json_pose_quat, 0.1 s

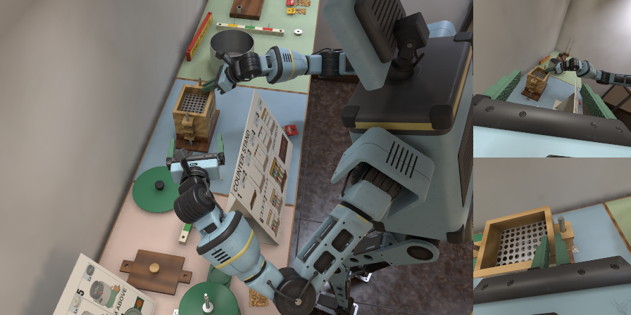R 730 -66 160, 76 24 -60, 29 -96 -1, 12. L 503 342 394, 50 -85 -13, -85 -51 8, 110. Base. Camera 77 925 1220, 29 -55 -78, -89 -46 -1
{"right": {"position": [0.730, -0.066, 0.160], "rotation": [0.071, -0.886, -0.129, -0.440], "gripper": 0.012}, "left": {"position": [0.503, 0.342, 0.394], "rotation": [0.351, 0.668, -0.346, 0.558], "gripper": 0.110}, "base": [0.000, 0.000, 0.000]}

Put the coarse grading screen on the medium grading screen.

{"right": {"gripper": 0.032}}
